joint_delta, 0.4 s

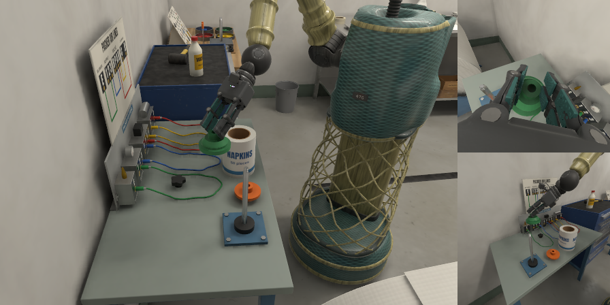R joints 152 12 15 113 -128 -22 -60, 854 -174 1127, 80 -1 -60, 0 -100 1, 35. Torso joints 606. Base. Camera 1439 368 1577, -64 -53 -56, -64 77 0

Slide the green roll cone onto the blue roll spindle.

R489440538486554481511490 B500500500
